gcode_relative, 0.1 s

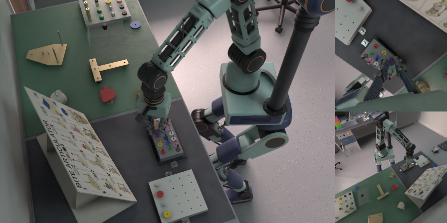R 369 265 70, 0 1 -100, 97 -26 0, 20. Base. Camera 325 976 1138, 0 -60 -80, -100 1 -1

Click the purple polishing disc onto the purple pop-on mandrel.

G91 G1 X-0.4 Y0.5 Z-1.7 A0.0 B0.0 C0.0 S12.2
